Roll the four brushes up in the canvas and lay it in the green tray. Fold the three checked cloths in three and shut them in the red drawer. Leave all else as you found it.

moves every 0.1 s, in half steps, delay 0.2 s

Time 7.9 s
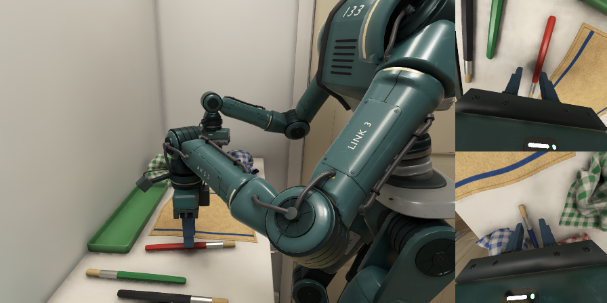C519 R485592490500600498401500516032e555560504 L477596391500600500495500600035e523550332

R503512508500496500500 L500508504500498500500
R506522517502494500500 L497516508500496500500
R510528521502494500500 L497518510
R510528521500494502500 L499518510498498500500
R510526519500494502500 L499518510500496500500
R510524517502494500500 L497516510
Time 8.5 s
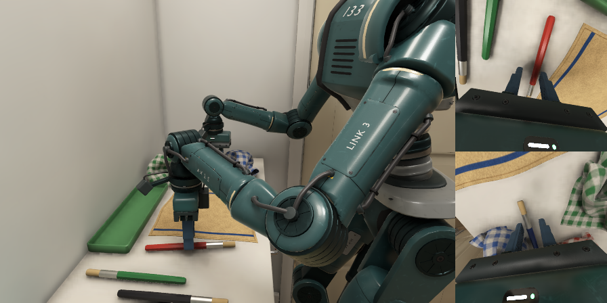C519 R486596493500600500401500513032e557560506 L477598393500600500493500600035e523551333

R505514511 L497510506500498502500
hold
hold
hold
hold
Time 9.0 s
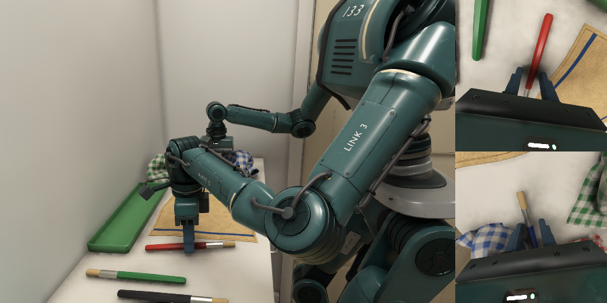C519 R488601497500600500400500509032e561560508 L477602395500600500491500600035e524552336

R500500500 L500504500
L500506500
L500506500
L500506500
L500506500
L502504500
